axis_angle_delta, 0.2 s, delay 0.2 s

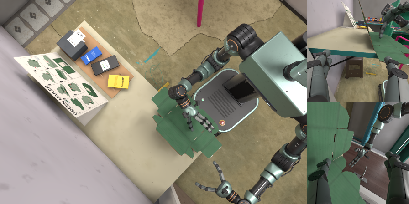R 422 -20 960, 6 94 -32, -40 32 86, 126, tips 0 -75 145, 12 74 147, -12 74 147. L 545 190 896, 17 -96 -20, -98 -17 0, 126, tips 0 74 146, 12 -73 146, -12 -72 147. Base. Camera 639 -153 2337, -8 -9 -99, -78 63 0

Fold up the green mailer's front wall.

right position: -0.3 -0.2 0.1; rotation: 0.71 -0.70 -0.02 0.2; index: 0.0 0.0 0.0; middle: 0.0 0.0 0.0
left position: -0.3 -0.2 0.2; rotation: 0.81 -0.58 0.05 0.1; index: 0.0 0.0 0.0; middle: 0.0 0.0 0.0
base: -5.5 -4.8 1.8
